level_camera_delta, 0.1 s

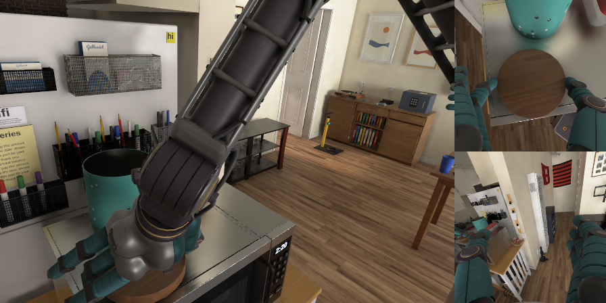R 862 165 1020, -90 7 42, 43 19 88, 202, tips 0 -119 232, 37 116 235, 0 116 235, -37 116 235. L -146 462 468, -29 84 45, 84 0 54, 170, tips 0 103 233, 37 -153 216, 0 -94 235, -37 -153 216. Camera 825, 3 39 92, 100 -7 0

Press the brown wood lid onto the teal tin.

R500500500500500500500 L501501500500500500485t500465503i500511507m500553498r500511507
